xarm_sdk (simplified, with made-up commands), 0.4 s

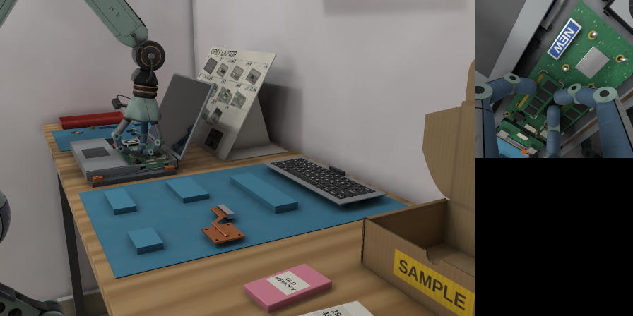R 369 -24 20, -16 3 -99, 98 11 -15, 26, tips 0 -33 134, 6 5 132, -19 10 131. Base. Camera 99 -1183 345, 41 87 -28, 90 -43 -2
arm.set_servo_cartesian([368.6, -24.3, 20.0, -171.1, -2.5, 95.8])
arm.set_gripper_position(153)
arm.move_thumb(0.0, -32.9, 134.0)
arm.move_index(6.0, 5.5, 131.5)
arm.move_middle(-18.6, 10.3, 131.3)
base.move(0.0, 0.0, 0.0)

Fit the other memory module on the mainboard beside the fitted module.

arm.set_gripper_position(266)
arm.move_thumb(0.0, -31.2, 133.2)
arm.move_index(26.2, 14.6, 132.5)
arm.move_middle(-27.1, 15.7, 132.4)
base.move(0.1, -0.1, 0.0)
